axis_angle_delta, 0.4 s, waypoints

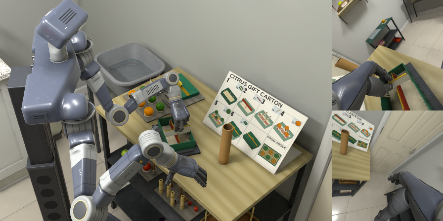R 422 -408 1241, 0 0 -100, 100 0 0, 96, tips 15 -12 123, 21 106 124, 4 106 125, -13 107 122, -28 104 102. L 493 105 1001, 4 -4 -100, -18 98 -5, 0, tips 15 -40 125, 24 -53 126, 6 -54 125, -10 -43 56, -22 -42 51. Base. Camera 215 -1300 2335, 12 75 -65, 99 -15 0

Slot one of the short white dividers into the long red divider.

right position: 0.0 0.0 0.0; rotation: -0.74 -0.67 0.00 0.1
left position: 0.3 0.0 -0.8; rotation: 0.02 1.00 0.01 2.6; gripper: 0.0; thumb: 0.3 -1.2 -0.4; index: -0.2 0.7 -0.3; middle: 0.0 0.5 -0.2; ring: 0.0 0.1 0.0; little: 0.0 0.0 0.0
base: 0.0 0.0 0.0
